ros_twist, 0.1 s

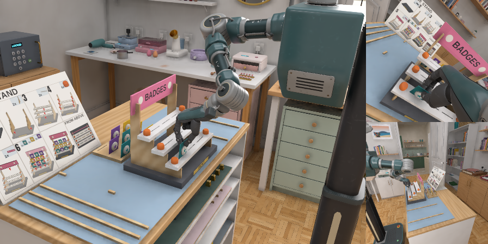R 372 66 130, 17 0 -99, 99 2 17, 1, tips 15 38 124, 24 54 125, 6 54 125, -10 42 56, -22 42 51. Base. Camera -57 938 624, 41 -82 -40, -89 -46 4

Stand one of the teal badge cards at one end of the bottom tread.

twist: {linear: {x: -0.003, y: 0.005, z: 0.002}, angular: {x: 0.00, y: 0.00, z: 0.00}}
gripper: {position: 0.006}
thumb: {thumb_x: 0.000, thumb_y: -0.019, thumb_z: 0.000}
index: {index_x: -0.001, index_y: 0.027, index_z: -0.001}
middle: {middle_x: 0.000, middle_y: 0.027, middle_z: -0.001}
ring: {ring_x: 0.001, ring_y: -0.005, ring_z: 0.011}
little: {little_x: 0.000, little_y: 0.000, little_z: 0.000}
cmd_vel: {linear: {x: 0.000, y: 0.000}, angular: {z: 0.00}}
